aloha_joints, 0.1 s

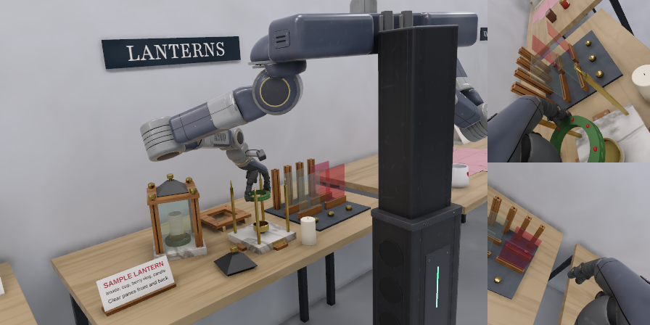R joints 101 61 -39 112 78 -108 -8, 306 -462 414, 0 0 -100, 100 0 0, 96, tips 15 -12 123, 24 105 124, 6 106 125, -10 40 66, -22 39 59. L joints 48 70 -107 98 74 -41 -21, 449 71 171, 9 4 -100, -32 95 1, 82, tips 15 1 125, 23 -97 127, 7 -95 125, -10 -43 56, -22 -42 51. Torso joints 694. Base. Camera -669 716 591, 86 -46 -23, -49 -87 -8
[0.830, 1.220, -1.859, 1.717, 1.293, -0.715, -0.361, 0.86, 0.015, 0.001, 0.125, 0.023, -0.097, 0.127, 0.007, -0.095, 0.125, -0.010, -0.043, 0.056, -0.022, -0.042, 0.051, 1.758, 1.059, -0.681, 1.959, 1.369, -1.883, -0.136, 1.00, 0.015, -0.012, 0.123, 0.024, 0.105, 0.124, 0.006, 0.106, 0.125, -0.010, 0.040, 0.066, -0.022, 0.039, 0.059, 0.694, 0.000, 0.000, 0.000]

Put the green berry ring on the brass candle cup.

[0.801, 1.145, -1.926, 1.625, 1.251, -0.631, -0.403, 0.70, 0.016, -0.010, 0.126, 0.023, -0.096, 0.127, 0.007, -0.085, 0.124, -0.011, -0.042, 0.056, -0.021, -0.041, 0.052, 1.758, 1.059, -0.681, 1.959, 1.370, -1.883, -0.136, 1.00, 0.015, -0.012, 0.123, 0.023, 0.106, 0.124, 0.006, 0.106, 0.125, -0.010, 0.040, 0.066, -0.021, 0.039, 0.059, 0.694, 0.000, 0.000, 0.000]
